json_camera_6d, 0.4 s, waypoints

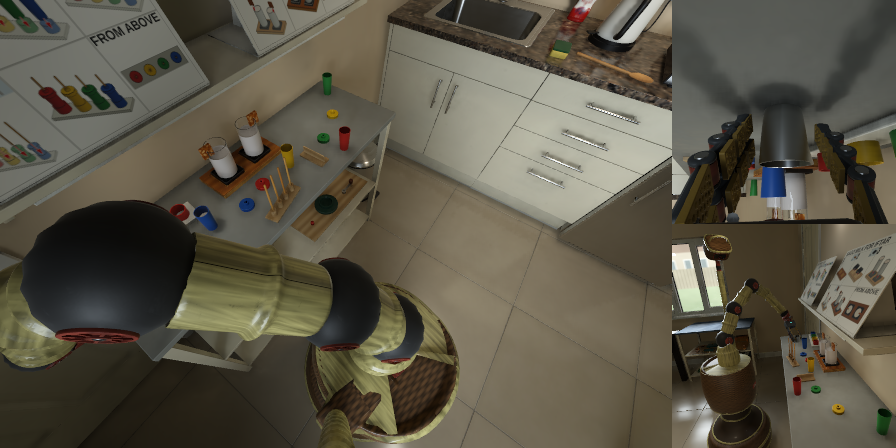R -434 115 694, 18 -30 94, -97 -20 12, 60. Base. Camera 687, 1 -52 -85
{"arm": {"position": [-0.434, 0.115, 0.694], "rotation": [-0.155, 0.933, 0.324, -0.971, -0.204, 0.123], "gripper": 0.060}, "base": [0.000, 0.000, 0.000]}

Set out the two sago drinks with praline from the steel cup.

{"arm": {"position": [-0.434, 0.115, 0.696], "rotation": [-0.155, 0.934, 0.323, -0.971, -0.204, 0.122], "gripper": 0.034}, "base": [0.000, 0.000, 0.000]}
